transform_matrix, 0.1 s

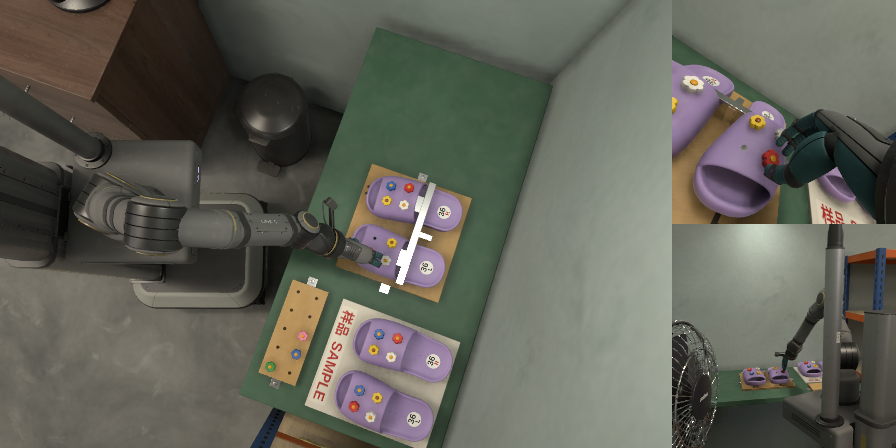R 587 -76 87, 29 6 -96, 84 -50 22, 24, tips 12 20 104, 18 59 104, 3 56 105. Base. Camera 510 -187 1236, 0 15 -99, 100 0 0
matrix: 0.465 0.837 0.288 0.587 0.863 -0.502 0.064 -0.076 0.198 0.219 -0.955 0.087; gripper: 0.024; thumb: 0.012 0.020 0.104; index: 0.018 0.059 0.104; middle: 0.003 0.056 0.105
base: 0.000 0.000 0.000

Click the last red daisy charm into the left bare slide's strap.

matrix: 0.558 0.784 0.272 0.568 0.806 -0.590 0.047 -0.095 0.197 0.193 -0.961 0.112; gripper: 0.037; thumb: 0.013 0.014 0.104; index: 0.018 0.064 0.105; middle: 0.003 0.064 0.105
